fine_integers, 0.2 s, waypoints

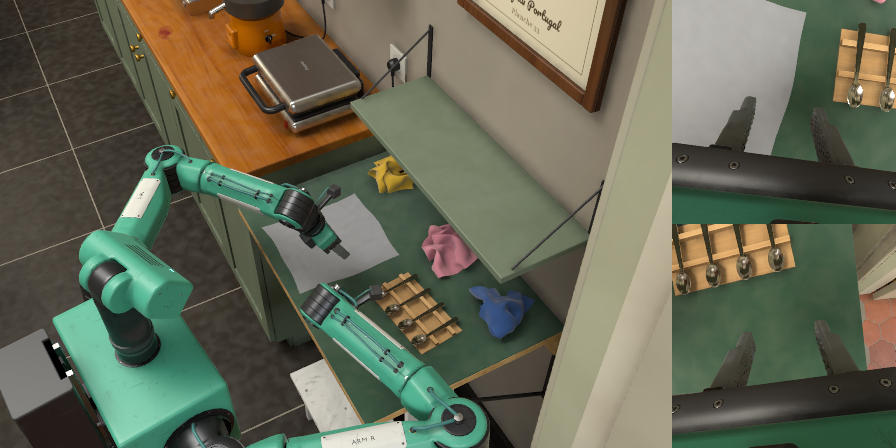R 506 -65 130, 50 -4 -86, -8 -100 0, 60. L 603 209 117, 48 -4 -88, -8 -100 1, 55. Base. Camera -40 -861 1504, 36 59 -72, 83 -56 -5
50628,-6468,12996,30082,-1235,8114,5993,60320,20868,11711,30187,-1137,7676,5491,0,0,0

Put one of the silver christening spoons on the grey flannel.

50770,-6500,12884,30101,-1239,8094,5993,63137,16478,10512,30094,-1238,7932,5016,-6,5,3
